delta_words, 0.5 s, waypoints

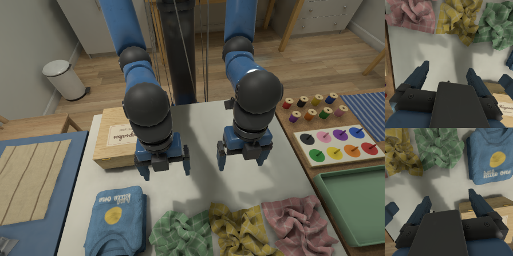R -84 441 178, 1 99 -14, -99 -1 -13, 94. L 110 442 203, 2 99 -13, -99 0 -13, 94. Base. Camera 609, -3 81 58, 100 4 0

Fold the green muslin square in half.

R left 4 tipaway 0 L left 4 up 1 tipaway 0 B500496500
